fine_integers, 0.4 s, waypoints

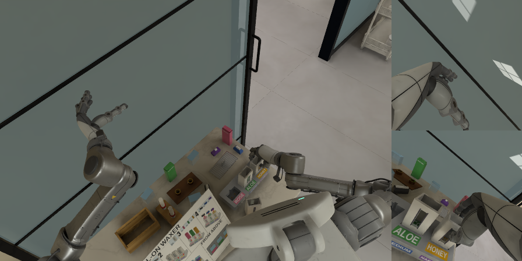R 556 -286 116, 27 9 -96, 90 33 29, 35, tips 14 24 134, 26 75 136, 7 76 135, -11 47 60. L 662 224 729, 71 -70 -9, -70 -71 -1, 104, tips 9 10 133, 25 -112 135, 7 -113 135, -11 -113 131. Base. Camera -34 181 1438, 55 -18 -82, -41 -91 -8
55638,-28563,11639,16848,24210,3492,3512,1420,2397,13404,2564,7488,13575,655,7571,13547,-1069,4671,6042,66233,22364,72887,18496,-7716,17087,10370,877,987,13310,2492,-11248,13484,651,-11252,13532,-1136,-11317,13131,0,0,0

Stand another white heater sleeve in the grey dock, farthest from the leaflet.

55630,-28557,11445,16861,24212,3474,3822,1402,2203,13434,2523,7623,13596,655,7681,13550,-1067,4621,6032,66251,22337,72871,18489,-7718,17094,10370,878,986,13311,2493,-11248,13484,651,-11252,13532,-1136,-11317,13131,-1,1,0
